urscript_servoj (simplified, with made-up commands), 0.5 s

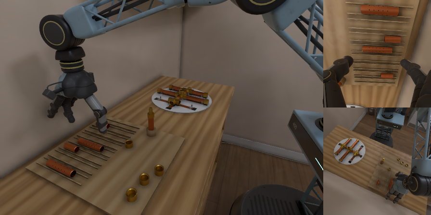R joints -23 49 -16 61 12 71 17, 882 223 115, 0 -1 -100, 99 -15 0, 114, tips 0 -70 176, 30 125 157, 0 67 178, -30 122 159. Torso joints 327. Base. Camera 498 631 437, 25 -85 -47, -96 -29 1
servoj([-0.3996, 0.8618, -0.2711, 1.0616, 0.2104, 1.2451, 0.2996])
rq_move(65)
set_thumb([0.000, -0.070, 0.176])
set_index([0.030, 0.125, 0.157])
set_middle([0.000, 0.067, 0.178])
set_ring([-0.030, 0.122, 0.159])
set_torso([0.327])
set_base([0.000, 0.000, 0.0000])

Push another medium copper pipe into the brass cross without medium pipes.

servoj([-0.3966, 0.8921, -0.2579, 1.1136, 0.2180, 1.1501, 0.2906])
rq_move(63)
set_index([0.030, 0.124, 0.157])
set_middle([0.000, 0.068, 0.178])
set_ring([-0.030, 0.126, 0.156])
set_base([0.000, 0.000, -0.0003])
